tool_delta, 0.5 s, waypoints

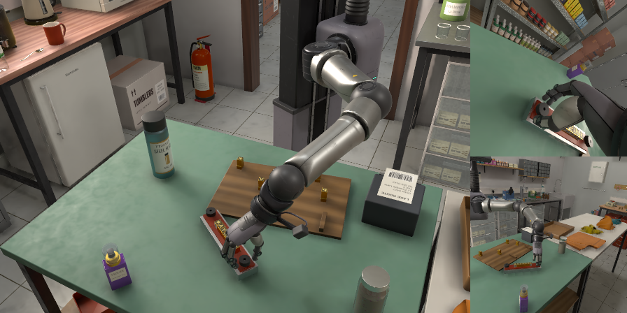R -14 704 584, 2 100 0, -97 2 -26, 31, tips 12 17 105, 20 61 105, 6 61 105, -9 34 52. Base. Camera 749, -3 59 80, 100 5 0

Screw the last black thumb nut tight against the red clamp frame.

R499501502498499396501t500499500i500500500m500500500r500500503 B500500500
